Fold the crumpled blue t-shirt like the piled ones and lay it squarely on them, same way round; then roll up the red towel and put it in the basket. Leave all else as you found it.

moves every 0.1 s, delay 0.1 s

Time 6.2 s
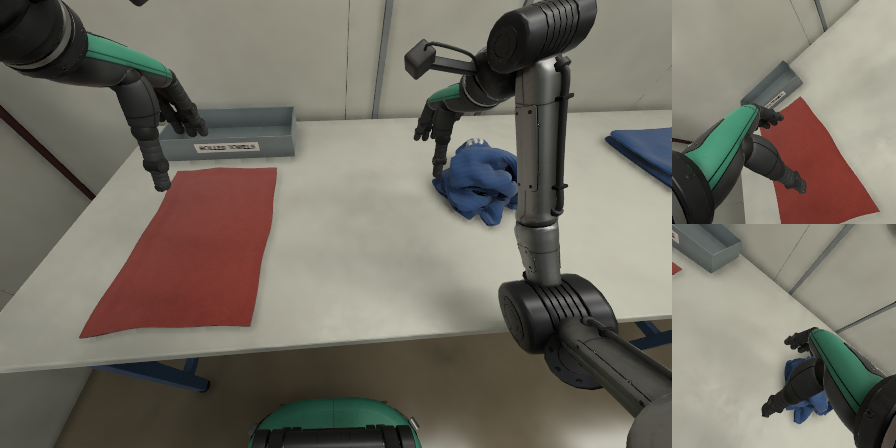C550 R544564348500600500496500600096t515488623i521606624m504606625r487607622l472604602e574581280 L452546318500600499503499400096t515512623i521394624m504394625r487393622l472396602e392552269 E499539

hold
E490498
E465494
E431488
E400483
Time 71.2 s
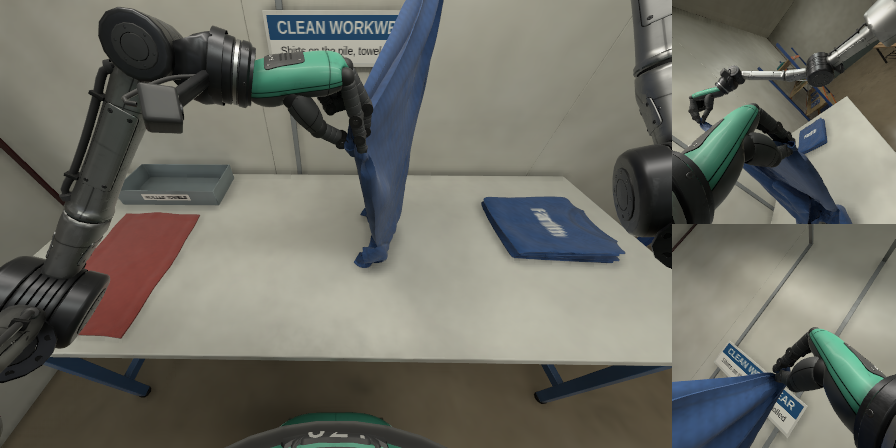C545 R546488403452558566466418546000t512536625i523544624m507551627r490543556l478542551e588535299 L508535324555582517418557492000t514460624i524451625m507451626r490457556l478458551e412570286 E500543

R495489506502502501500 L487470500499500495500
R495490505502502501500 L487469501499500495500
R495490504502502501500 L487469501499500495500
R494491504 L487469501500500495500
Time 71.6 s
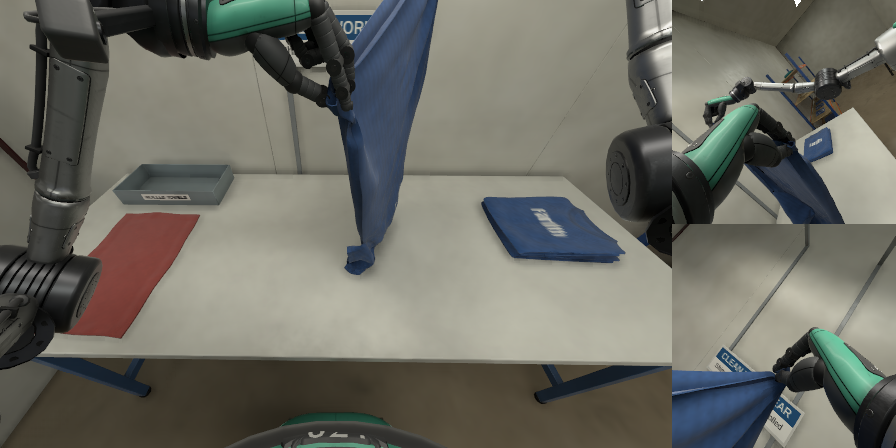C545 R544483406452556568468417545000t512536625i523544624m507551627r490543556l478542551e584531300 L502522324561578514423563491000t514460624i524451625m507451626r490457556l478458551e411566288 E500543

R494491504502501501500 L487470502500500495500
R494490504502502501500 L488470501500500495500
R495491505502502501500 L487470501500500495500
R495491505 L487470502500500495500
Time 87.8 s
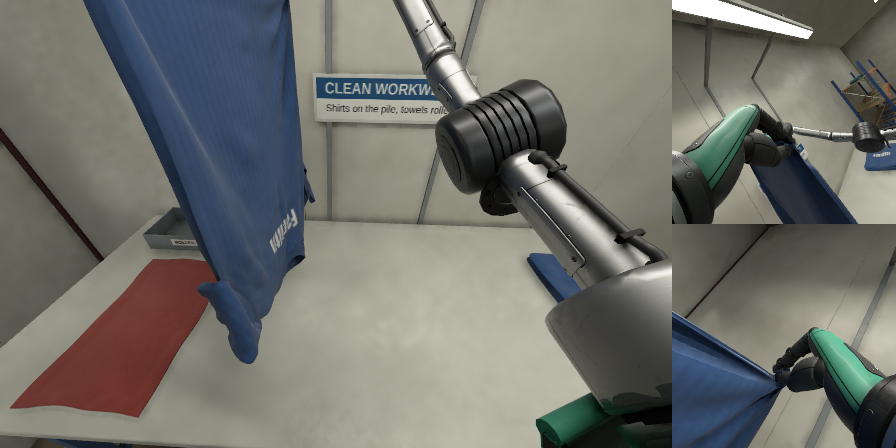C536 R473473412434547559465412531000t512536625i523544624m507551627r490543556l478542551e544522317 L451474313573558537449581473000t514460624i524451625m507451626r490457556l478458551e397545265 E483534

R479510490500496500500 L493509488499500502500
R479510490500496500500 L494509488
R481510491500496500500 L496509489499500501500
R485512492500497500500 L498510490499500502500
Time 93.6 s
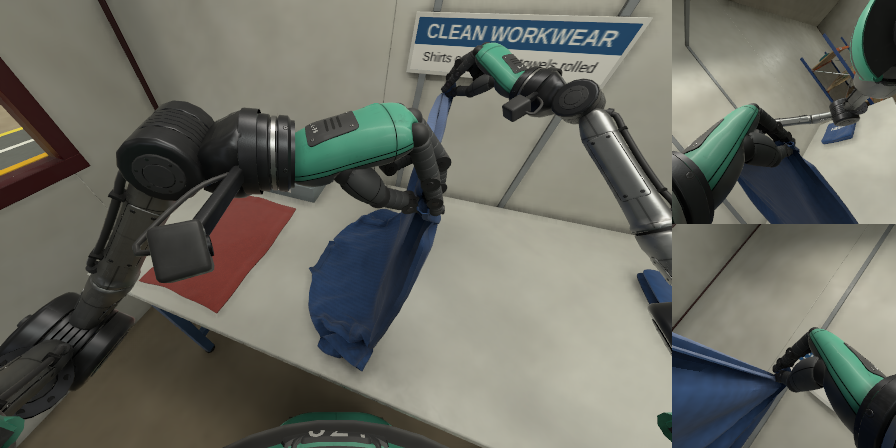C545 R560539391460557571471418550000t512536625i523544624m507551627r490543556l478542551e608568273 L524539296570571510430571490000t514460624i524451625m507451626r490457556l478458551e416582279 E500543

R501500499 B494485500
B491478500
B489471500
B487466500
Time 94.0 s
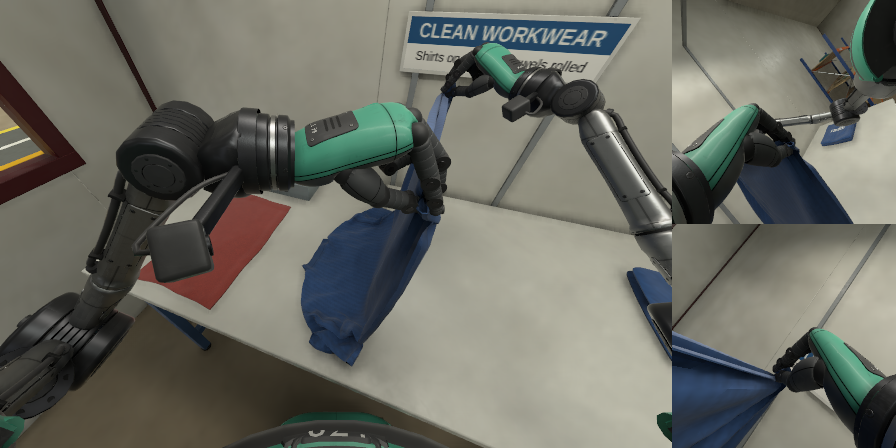C545 R560539391460558571471418550000t512536625i523544624m507551627r490543556l478542551e607569274 L524539296570571510430571490000t514460624i524451625m507451626r490457556l478458551e415582279 E500543

B484462500
B483459500
B483457500
B482456500
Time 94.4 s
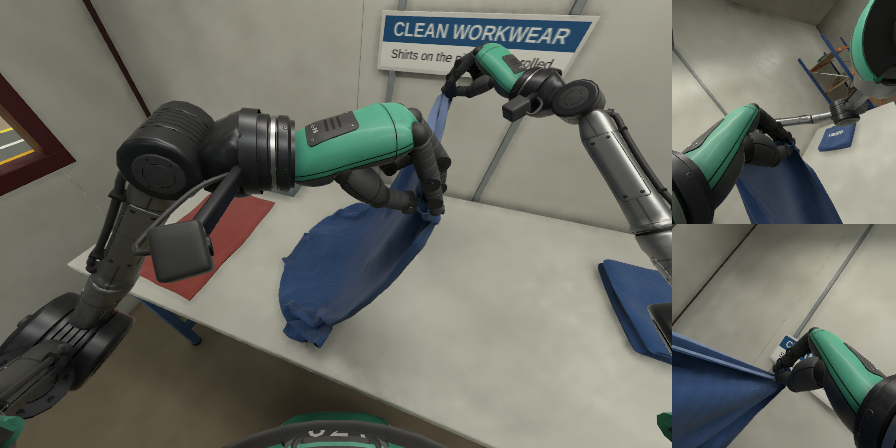C545 R560539391460557571471418550000t512536625i523544624m507551627r490543556l478542551e606569274 L524539296570571510430571490000t514460624i524451625m507451626r490457556l478458551e414583280 E500543

B482457500
B484459500
B485463499
B487467500
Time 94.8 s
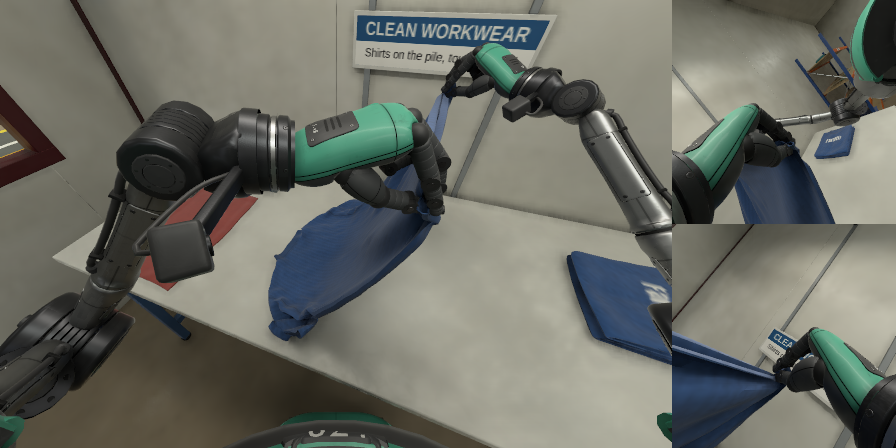C545 R560539391459557571471418550000t512536625i523544624m507551627r490543556l478542551e605569274 L524539296570571510430571490000t514460624i524451625m507451626r490457556l478458551e413583280 E500543

B489473500
B492480500
B495488500
B498494500
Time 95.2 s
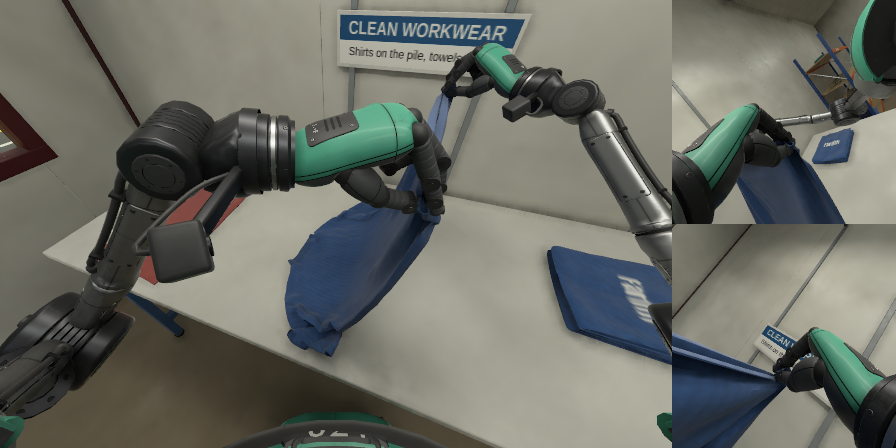C545 R560539391459557571472418550000t512536625i523544624m507551627r490543556l478542551e606569274 L524539296570571510430570490000t514460624i524451625m507451626r490457556l478458551e415583280 E500543

hold
hold
hold
hold
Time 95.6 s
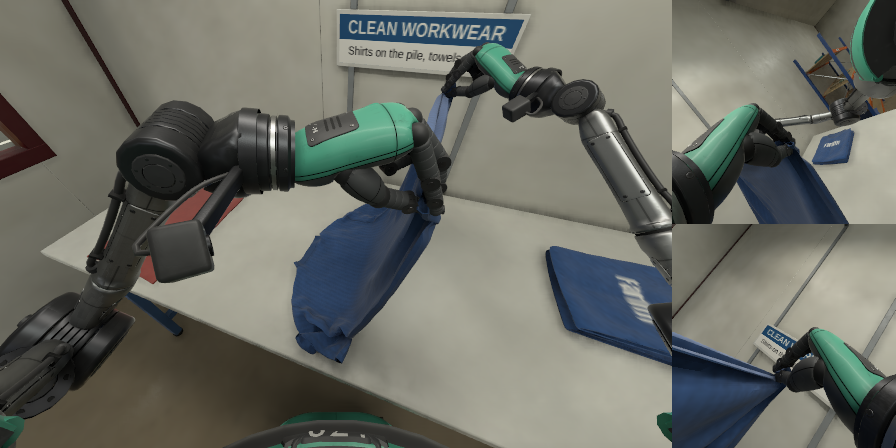C545 R560539391460557571471418550000t512536625i523544624m507551627r490543556l478542551e608569273 L524539296570571510430571490000t514460624i524451625m507451626r490457556l478458551e417582279 E500543

hold
hold
hold
hold
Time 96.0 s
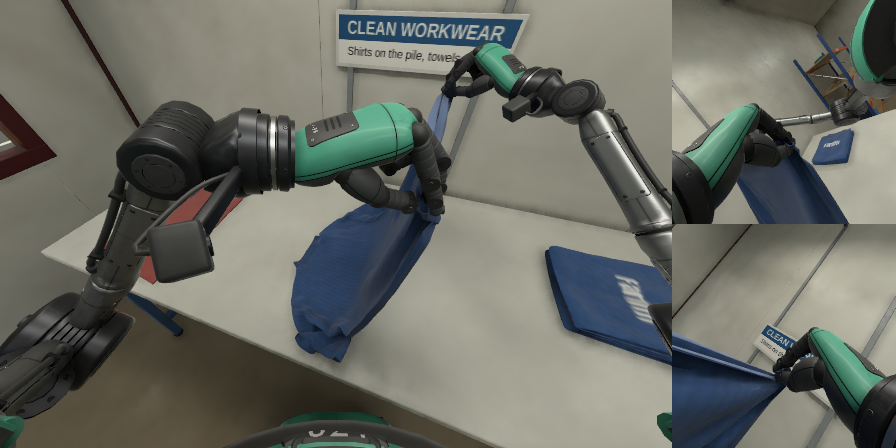C545 R560539391459557571471418550000t512536625i523544624m507551627r490543556l478542551e608569273 L524539296570571510430571490000t514460624i524451625m507451626r490457556l478458551e416583279 E500543

hold
hold
hold
hold
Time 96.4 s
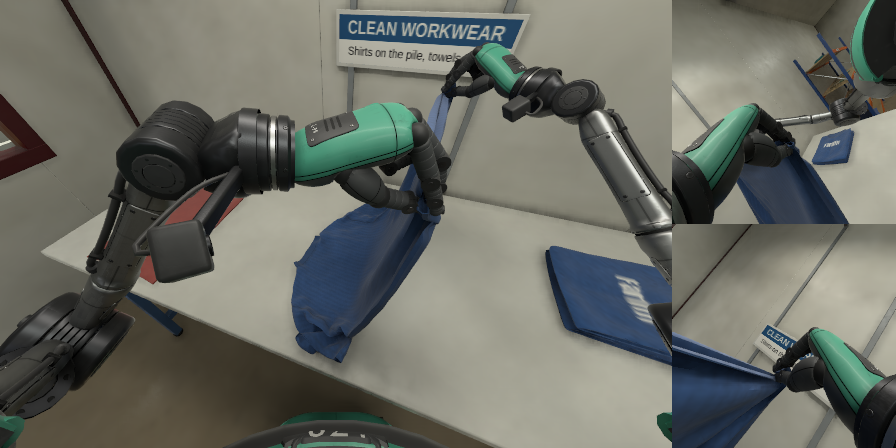C545 R560539391459557571471418550000t512536625i523544624m507551627r490543556l478542551e608569273 L524539296570571510430571490000t514460624i524451625m507451626r490457556l478458551e416582279 E500543

hold
R501503499 L502504499
R503508498499501500500 L504508499500501501500
R506513498 L506513498
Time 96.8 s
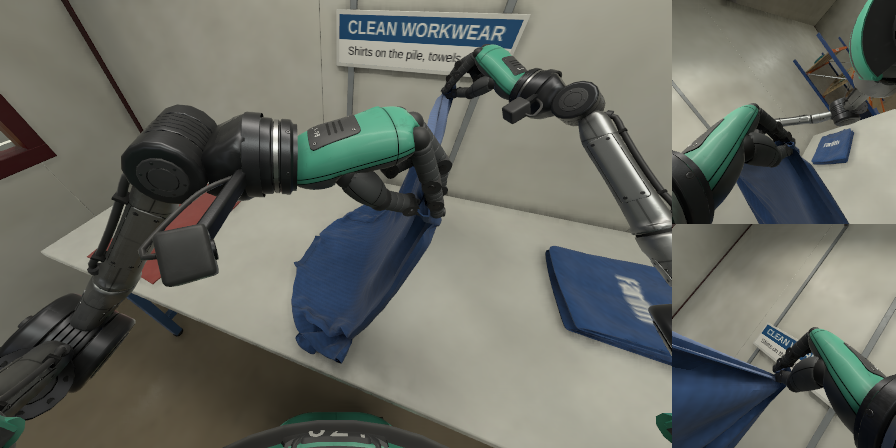C545 R561540391460558571471418550000t512536625i523544624m507551627r490543556l478542551e608569273 L525540296570571509430571490000t514460624i524451625m507451626r490457556l478458551e416583278 E500543

R508517498499502499500 L508517497500501502500
R510521497498502499500 L509521496500501502500
R510522497498502499500 L510522497500501502500
R510523497498502499500 L511523497500502502500
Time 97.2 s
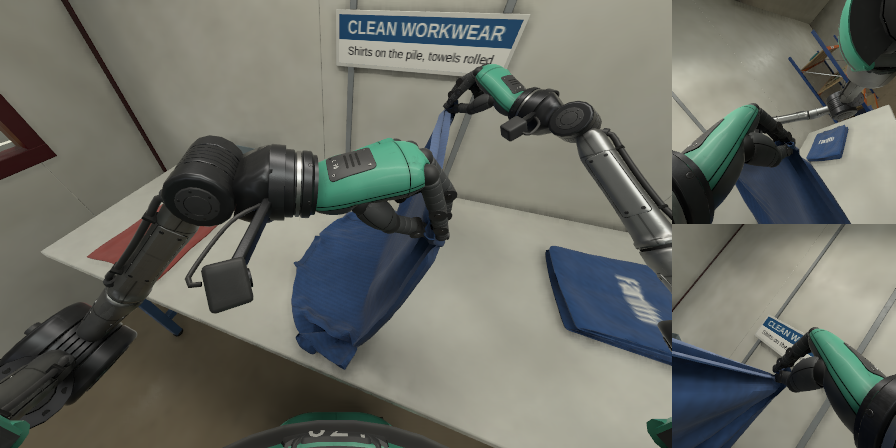C545 R564548390462560571472420553000t512536625i523544623m507551627r490543556l478542551e609571269 L528548295568573508428569492000t514460624i524451625m507451626r490457556l478458551e417585276 E500543

R510523497498502499500 L511523496500502502500
R510524497498502499500 L511523496500501502500
R511523497499502499500 L511524497500501502500
R511523496498502499500 L511524497500502502500
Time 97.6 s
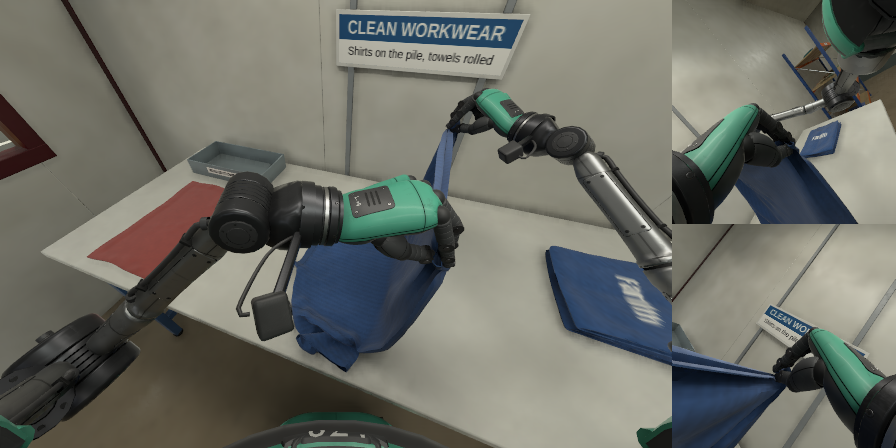C545 R569559388465562570473422556000t512536625i523544623m507551627r490543556l478542551e611573265 L533559294566575507426567493000t514460624i524451625m507451626r490457556l478458551e418588273 E500543

R510523497498502499500 L510523496500502502500
R510523497498502499500 L510523496500502502500
R510524497498502499500 L510523497500501502500
R511524497498502499500 L511524497500501503500
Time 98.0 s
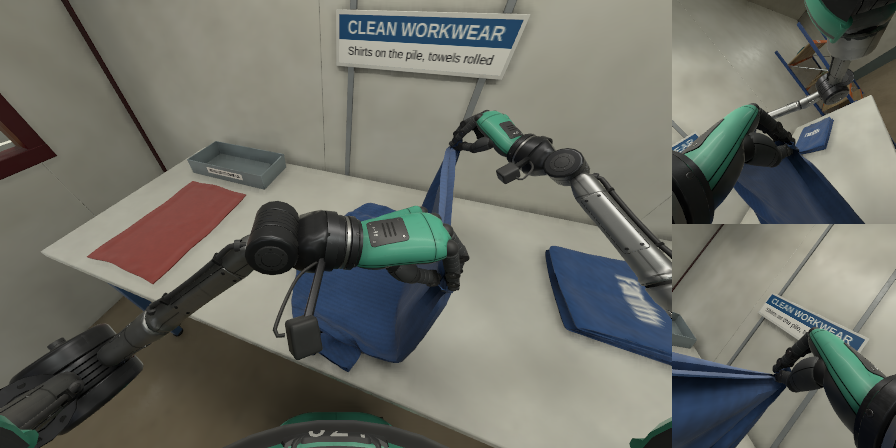C545 R573569387468564570473423558000t512536625i523544623m507551627r490543556l478542551e612575261 L538569292564576505424564496000t514460624i524451625m507451626r490457556l478458551e419591271 E500543

R510524497498502499500 L511524496499502503500
R510523497498502499500 L511523497500502502500
R510523497498502499500 L510523497500501502500
R510523497498502499500 L510523497500501502500
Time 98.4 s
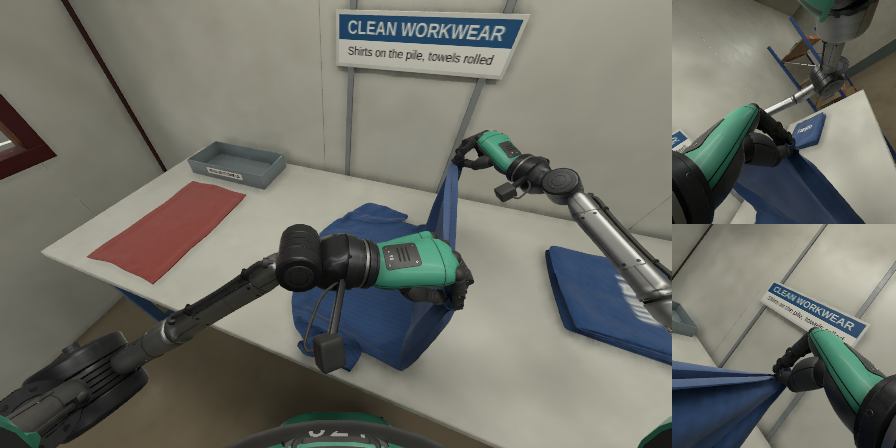C545 R578579386471567569474425561000t512536625i523544623m507551627r490543556l478542551e611578257 L543580291562579503421562497000t514460624i524451625m507451627r490457556l478458551e421593269 E500543

R510524497498502499500 L511523496500502502500
R510523497498502500500 L511523496500502502500
R510523497498502499500 L510523497500501502500
R510521497498502499500 L509521497500501502500
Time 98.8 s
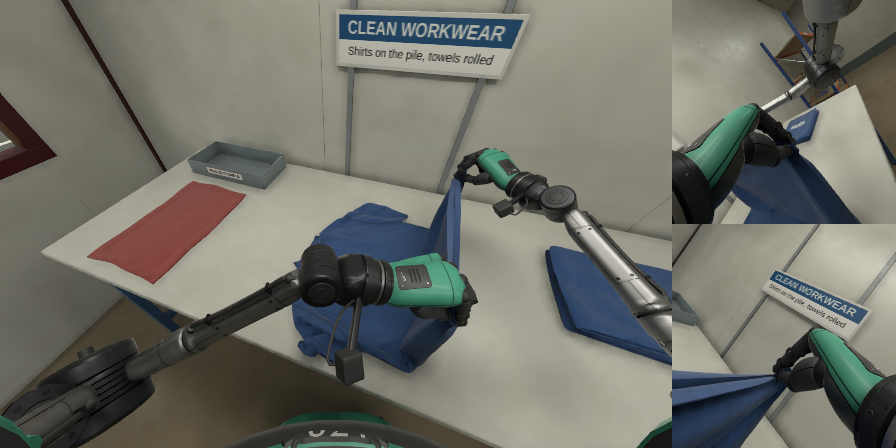C545 R583590384473569567475427564000t511536625i523544623m507551627r490543556l478542551e610581254 L547590289559581501419559499000t514460624i524451625m507451627r490457556l478458551e424595268 E500543

R508518497499502499500 L508518498500501502500
R506514498 L506514498
R504509499499501500500 L504509499500501501500
R502504500 L502504499e503503497
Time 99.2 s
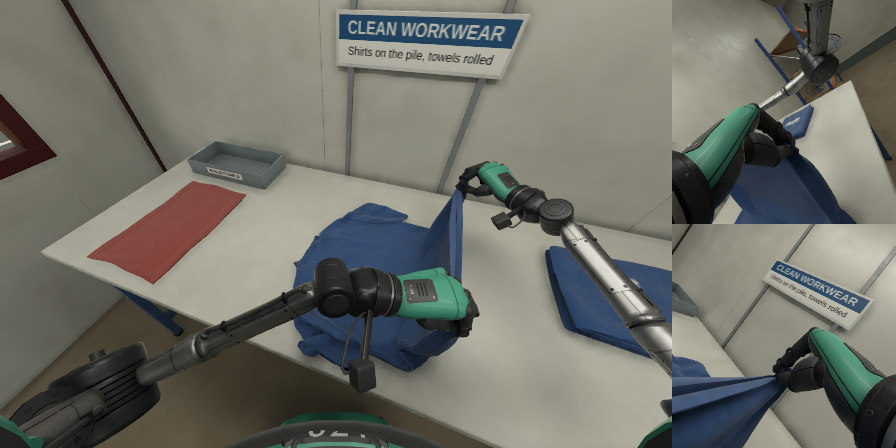C545 R586597383475570567476429566000t511536625i523544623m507551627r490543556l478542551e608584253 L550597288557582500418557500000t514460624i524451625m507451627r490457556l478458551e426596267 E500543

L500501499500500500500e502502497
hold
hold
hold
hold
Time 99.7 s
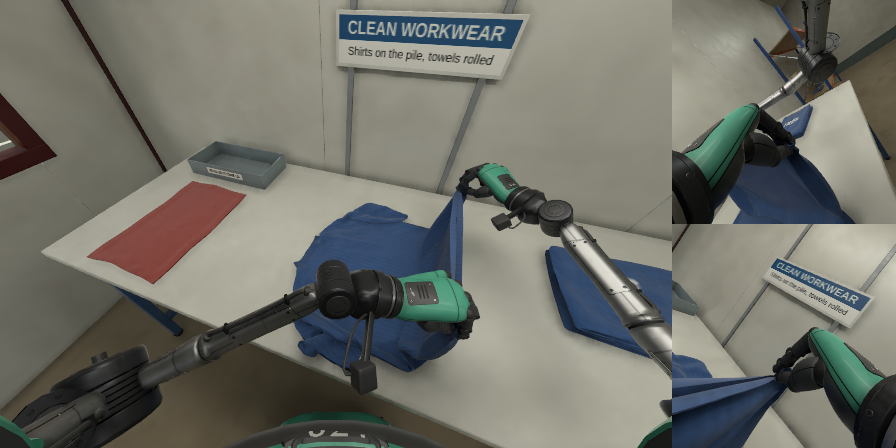C545 R586598383476571567476429566000t511536625i523544623m507551627r490543556l478542551e608584252 L551598288557582500418557500000t514460624i524451625m507451627r490457556l478458551e427597266 E500543

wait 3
B499497500
B496489500
R501500499 B493480500
B490472501
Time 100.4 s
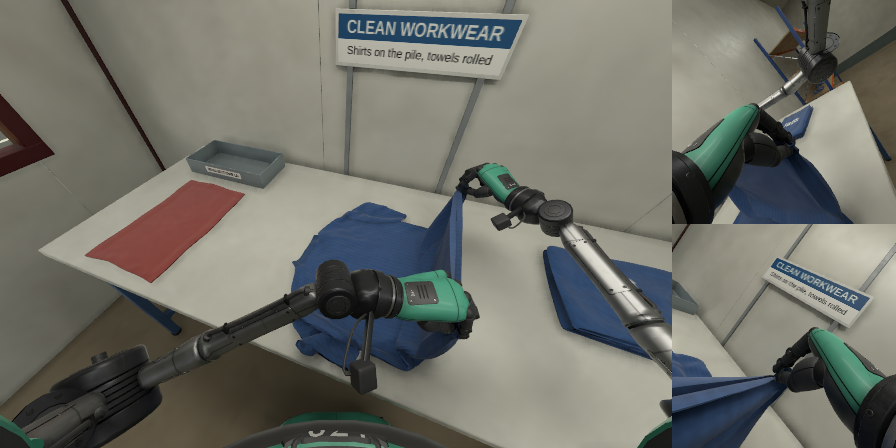C545 R587597383476571566476429567000t511536625i523544623m507551627r490543556l478542551e609584252 L551598288558582500418558500000t514460624i524451625m507451627r490457556l478458551e428597266 E500543

L505500498 B488465501
B486462501
B486462500
B487464500
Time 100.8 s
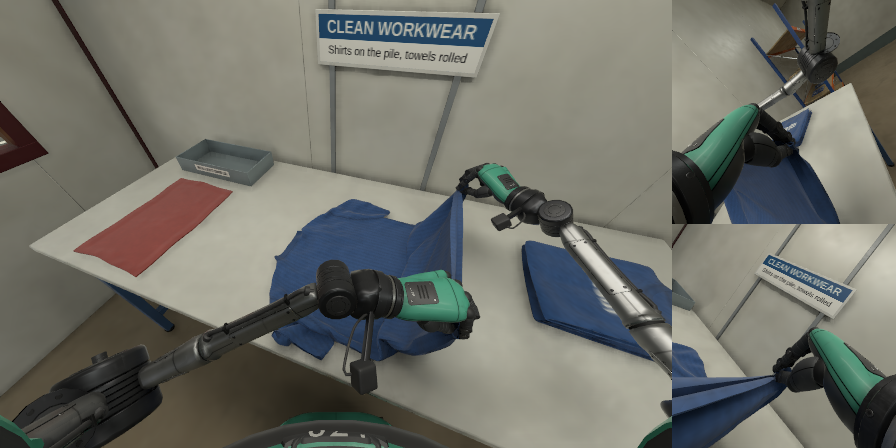C545 R586598383476571567476429566000t511536625i523544623m507551627r490543556l478542551e605584253 L550598288557582500418557500000t514460624i524451625m507451627r490457556l478458551e424597267 E500543

B489468501
B491475501
B494484500
hold
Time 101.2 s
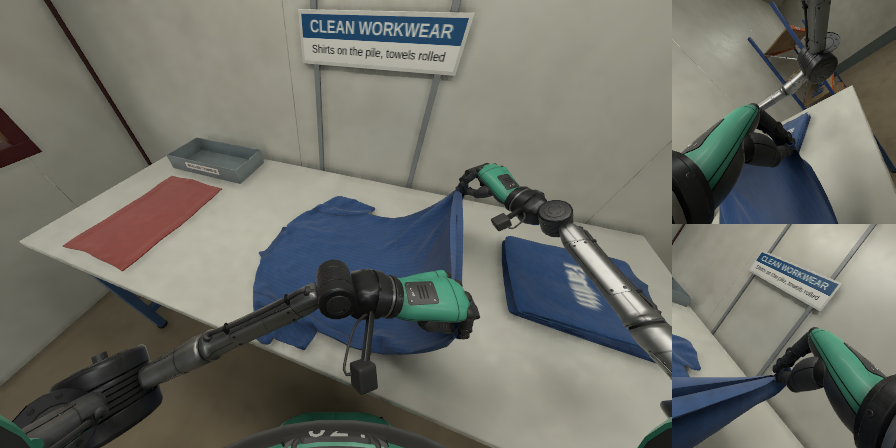C545 R586598383475570567477429566000t511536625i523544623m507551627r490543556l478542551e606584253 L550598288557582500418557500000t514460624i524451625m507451627r490457556l478458551e425597267 E500543

hold
hold
hold
hold
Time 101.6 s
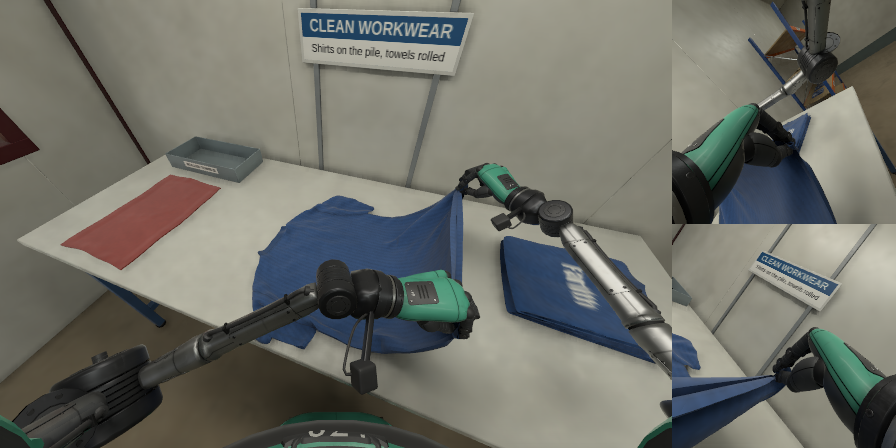C545 R586598383476571566476429567000t511536625i523544623m507551627r490543556l478542551e609584252 L551598288557582500418557500000t514460624i524451625m507451627r490457556l478458551e428597266 E500543

hold
hold
hold
hold
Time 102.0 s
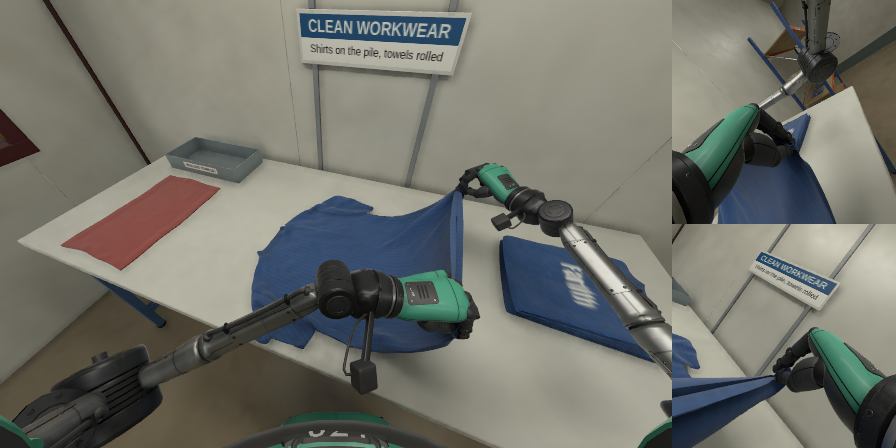C545 R586598383476571567476429566000t511536625i523544623m507551627r490543556l478542551e608584252 L551598288557582500418557500000t514460624i524451625m507451627r490457556l478458551e427597266 E500543

hold
hold
hold
hold
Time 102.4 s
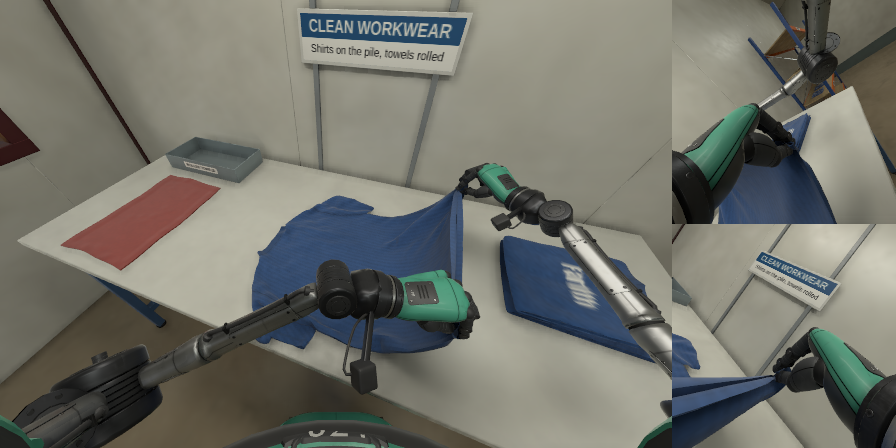C545 R586598383476571567476429566000t511536625i523544623m507551627r490543556l478542551e608584252 L551598288557582500418557500000t514460624i524451625m507451627r490457556l478458551e427597266 E500543

hold
R501503499 L501503499500500501500
R503507499499499499500 L503507499500501502500
R505512498498499499500 L505512498500502504500
R506515498497499499500 L507516497501502505500
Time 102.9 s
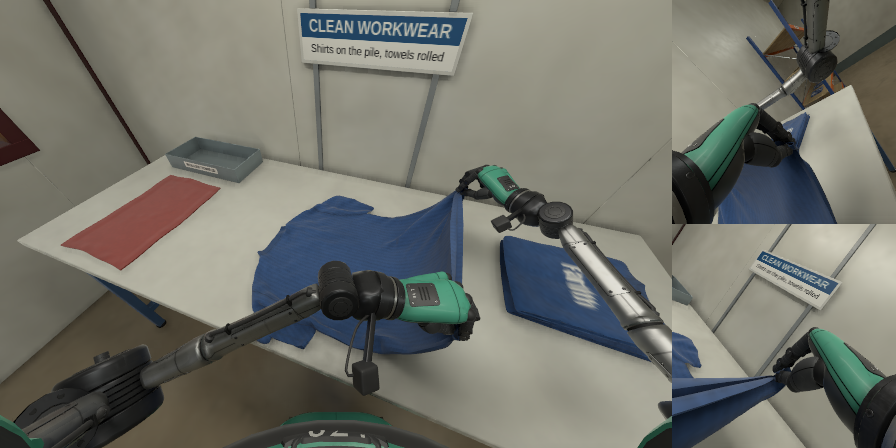C545 R587599383476571566475430567000t511536625i523544623m507551627r490543556l478542551e608585252 L551599288556583500417556501000t514460624i524451625m507451627r490457556l478458551e428597267 E500543

R507519498497499499500 L508518497501503505500
R508520498497498499500 L508520497500503506500
R508522497496498498500 L508521497500503506500
R508521497496498498500 L508521497501503506500
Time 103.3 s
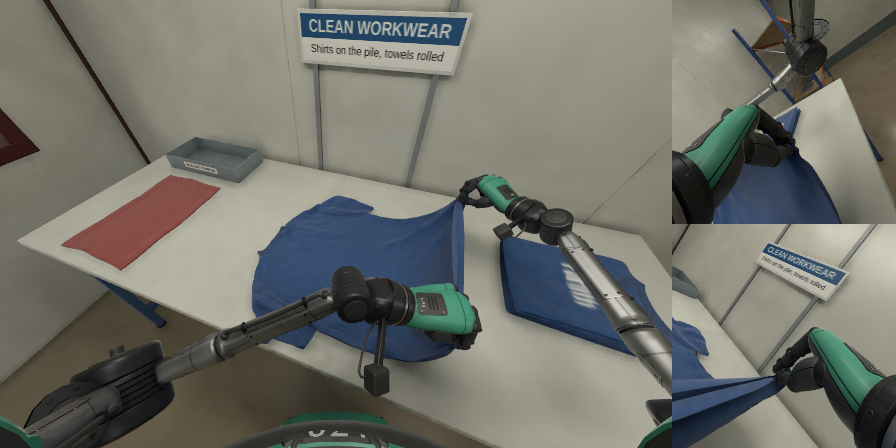C545 R590607382475574562473433569000t511536625i523544623m507551627r490543556l478542551e605587253 L554607287549587498413549504000t514460624i524451625m507451627r490457556l478458551e432597268 E500543

R508521497496498498500 L508520497501503506500
R508521497497499498500 L508521496500503506500
R508521497497499499500 L508521497500503506500
R508521497496499499500 L508521497501503507500
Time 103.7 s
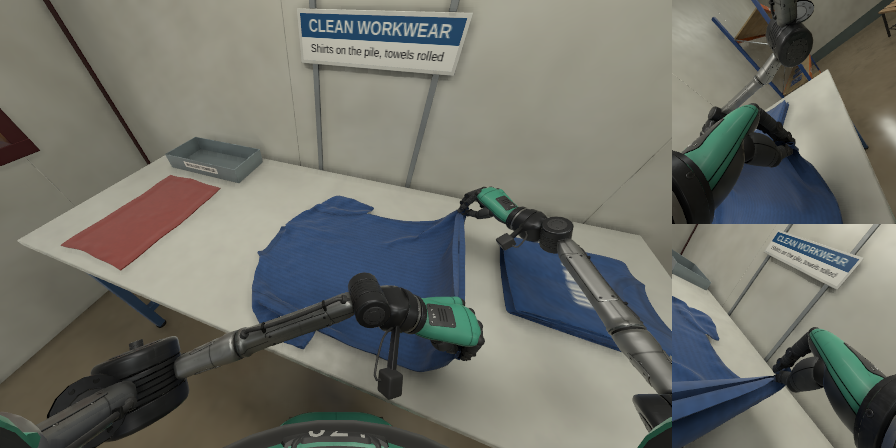C545 R593617380476578558469438572000t511536625i523544623m507551627r490543556l478542551e603588254 L558617285541591496409541509000t514460624i524451625m507451627r490457556l478458551e436597270 E500543

R509520498496499498500 L509520496501503506500
R509521497496499498500 L510521496501502506500
R509520497496499498500 L510521496501502506500
R509520497497499498500 L510520496501503506500
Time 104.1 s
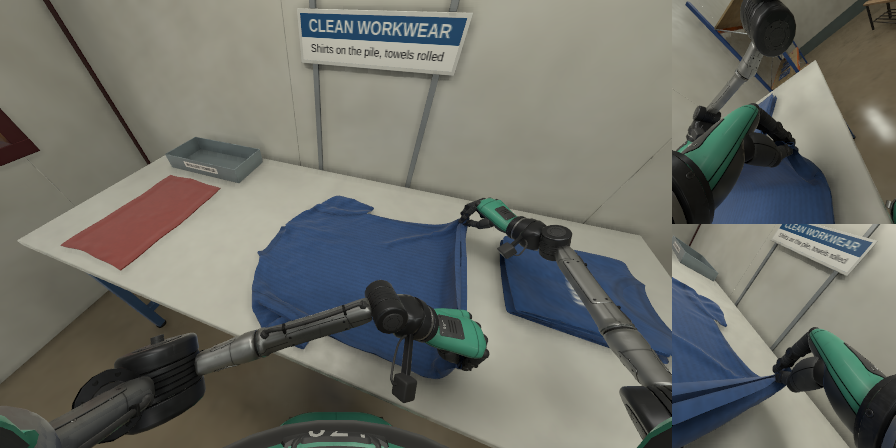C545 R597626379477582553467442575000t511536625i523544623m507551627r490543556l478542551e602588256 L561626284532595496406532513000t514460624i524451625m507451627r490457556l478458551e443597271 E500543

R509520497497499498500 L510520496501503506500
R510520497496500498500 L511520496501502506500
R511519497496500498500 L511520495501502505500
R511519496496500498500 L511519495501502505500
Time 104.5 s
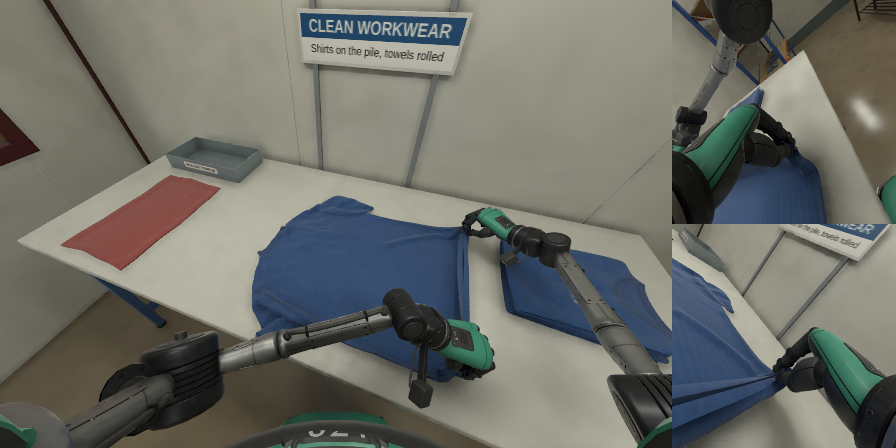C545 R601635378478585548465447577000t511536625i523544623m507551627r490543556l478542551e600588259 L565636282523597496404523517000t514460624i524451625m507451627r490457556l478458551e450596272 E500543

R509517497496500499500 L510517495501502505500e516495504
R508515497497500499500 L509514497501502504500e514491509
R506511498498500499500 L507511498501501503500e510492509
R504508499498500499500 L504508498501500502500e507494507
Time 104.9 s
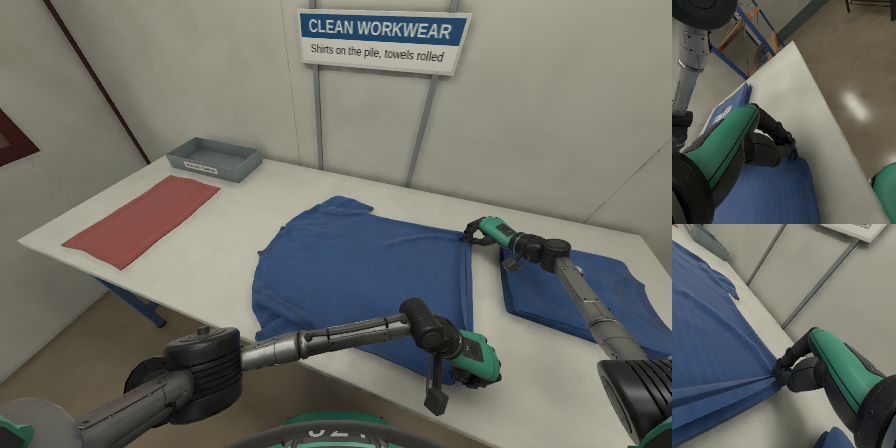C545 R605643376480588544463452580000t511536625i523544623m507551627r490543556l478542551e598587263 L570643281516599496404516521000t514459624i524451625m507451627r490457556l478458551e457594274 E500543

L502504499501500501500
R501500499
hold
hold
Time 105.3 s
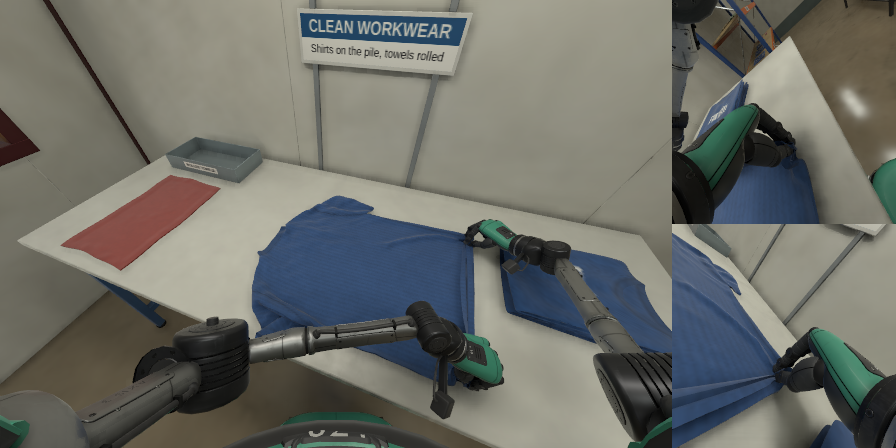C545 R606645376480588542463453580000t511536625i523544623m507551627r490543556l478542551e598587264 L571646280514599497403514521000t514459624i524451625m507451627r490457556l478458551e459593276 E500543

hold
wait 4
R501501500499500499500 L501502499500501502500
R503503501497501498500 L502504498501502504500
R504504501496501498500 L503504497501503505500
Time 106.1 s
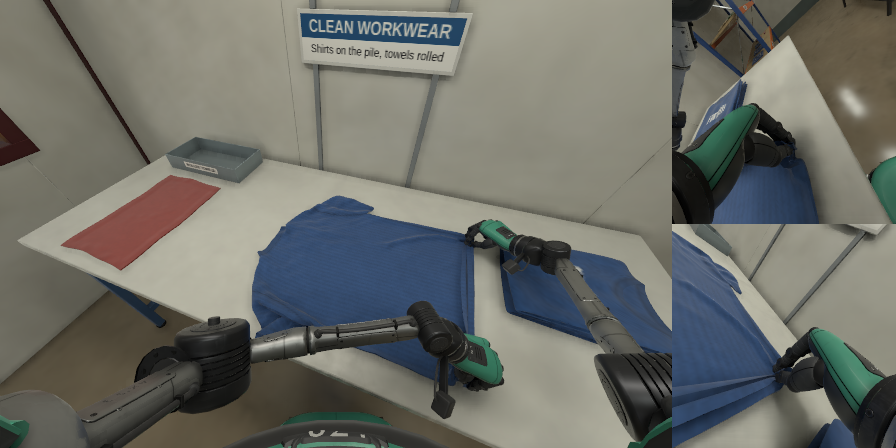C545 R607645376481589541463455581000t511536625i523544623m507551627r490543556l478542551e598587264 L571646280512599497403512522000t514459624i524451625m507451627r490457556l478458551e460592276 E500543

R504503500496500498500 L503504498501503505500
R502502500
R501501500
L499500499
